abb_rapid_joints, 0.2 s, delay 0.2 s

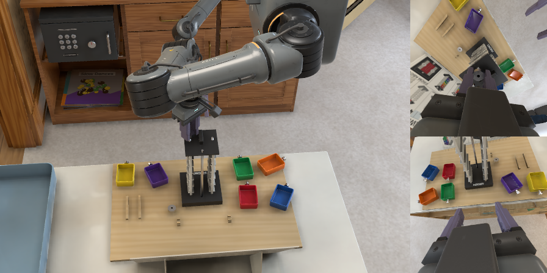R joints 1 54 -48 108 -46 -4 11, 244 -131 156, -5 71 -71, 100 7 0, 74. L joints 86 17 -115 126 -70 -19 146, 272 70 278, 0 0 -100, -77 -64 0, 26. Torso joints 678. Base. Camera 352 1223 1449, -8 -69 -72, -100 9 1
T_ROB_R: MoveAbsJ [1.4,53.7,-47.6,108.1,-45.5,-4.0,10.7], vmax, fine, tool0;
T_ROB_R: g_MoveTo 74.0;
T_ROB_L: MoveAbsJ [85.7,17.2,-115.4,125.6,-70.1,-18.6,145.8], vmax, fine, tool0;
T_ROB_L: g_MoveTo 25.7;
Set_torso [677.9];
Set_base [0.0,0.0,0.0];

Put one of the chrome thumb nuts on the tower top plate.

T_ROB_L: MoveAbsJ [85.4,17.3,-115.6,125.2,-69.8,-19.0,145.3], vmax, fine, tool0;
T_ROB_L: g_MoveTo 0.0;
Set_base [0.0,0.1,0.0];
